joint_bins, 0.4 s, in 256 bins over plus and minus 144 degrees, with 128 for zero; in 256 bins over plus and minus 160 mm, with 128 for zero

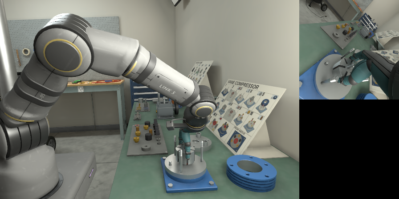R joints 33 42 46 93 10 52 -91, 489 117 84, -1 -1 -100, 2 100 -1, 55, tips 13 8 105, 20 76 107, 5 75 105. Torso joints 486. Base. Camera 359 -405 368, 4 98 -20, 100 -4 -4

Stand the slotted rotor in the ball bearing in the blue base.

128 129 128 128 128 127 128 126 128 128 128 128 128 128 128 128 128 128 128 128 128
